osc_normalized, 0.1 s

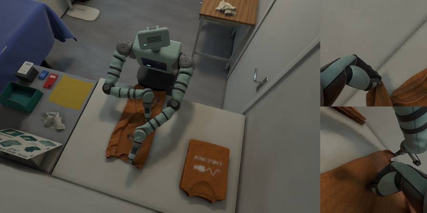R 488 63 14, 19 4 -98, 96 19 19, 0, tips 10 40 102, 17 35 103, 2 40 105. L 817 53 64, 50 0 -87, -87 0 -50, 0, tips 12 -34 104, 18 -40 105, 5 -36 103. Base. Camera 936 275 1315, -40 -11 -91, -29 96 1

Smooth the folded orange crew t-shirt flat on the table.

[0.000, 0.000, 0.000, 0.000, 0.000, 0.000, 1.00, 0.000, 0.000, 0.000, 0.000, 0.000, 0.000, 0.000, 0.000, 0.000, 0.015, -0.005, -0.006, 0.000, -0.020, -0.028, 0.99, 0.000, 0.000, 0.000, 0.000, 0.000, 0.000, 0.000, 0.000, 0.000, 0.000, 0.000, 0.000]
